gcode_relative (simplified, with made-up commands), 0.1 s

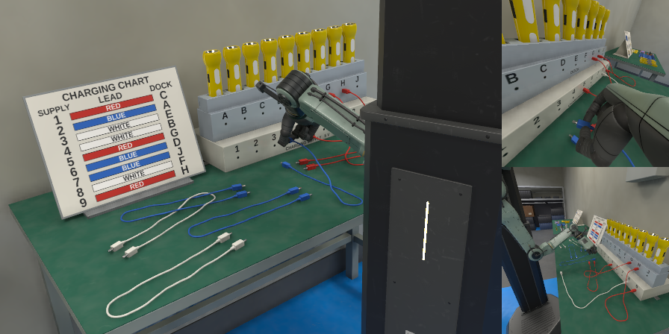R 170 547 76, -1 43 -90, 100 2 0, 1, tips 22 41 128, 25 68 131, 8 54 76, -14 51 68. Base. Camera -892 -285 599, 67 62 -40, 66 -75 -7

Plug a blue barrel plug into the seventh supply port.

G91 G1 X29.1 Y-8.2 Z0.5 A0.0 B0.0 C0.0 S0.0
M100 (thumb) 0.0 2.2 -2.0
M100 (index) 1.2 -2.0 -1.9
